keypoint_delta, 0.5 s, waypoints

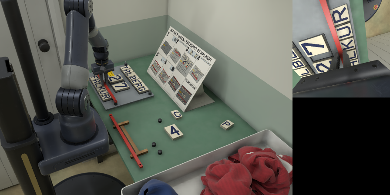R -230 878 1271, 0 100 0, -90 0 -44, 12. Base. Camera 925, 0 61 79, 100 0 0

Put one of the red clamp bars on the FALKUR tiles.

R501505500512500506487500494 B500500500
